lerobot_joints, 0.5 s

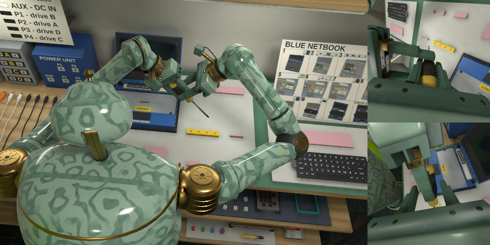R joints 91 59 -46 114 154 -100 2, 450 -170 1075, -1 72 -69, 100 -1 -2, 50. L joints 88 -10 -44 93 111 -120 -51, 448 -168 1065, 1 -65 -76, -1 76 -65, 29. Torso joints 207. Base. Camera -251 -205 1842, 60 2 -80, 8 -100 3
{"right_j1.pos": 90.8, "right_j2.pos": 59.4, "right_j3.pos": -45.9, "right_j4.pos": 114.2, "right_j5.pos": 153.5, "right_j6.pos": -99.6, "right_j7.pos": 2.3, "right_grip.pos": 45, "left_j1.pos": 88.3, "left_j2.pos": -10.0, "left_j3.pos": -44.2, "left_j4.pos": 93.0, "left_j5.pos": 111.5, "left_j6.pos": -120.0, "left_j7.pos": -50.5, "left_grip.pos": 26, "t1.pos": 206.8, "forward.pos": 0.0, "left.pos": 0.0, "turn_left.pos": 0.0}

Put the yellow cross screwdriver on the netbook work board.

{"right_j1.pos": 90.9, "right_j2.pos": 59.4, "right_j3.pos": -45.9, "right_j4.pos": 114.2, "right_j5.pos": 153.6, "right_j6.pos": -99.7, "right_j7.pos": 2.3, "right_grip.pos": 1, "left_j1.pos": 88.4, "left_j2.pos": -10.2, "left_j3.pos": -44.1, "left_j4.pos": 92.5, "left_j5.pos": 111.6, "left_j6.pos": -119.9, "left_j7.pos": -50.9, "left_grip.pos": 47, "t1.pos": 206.8, "forward.pos": 0.0, "left.pos": 0.0, "turn_left.pos": 0.0}
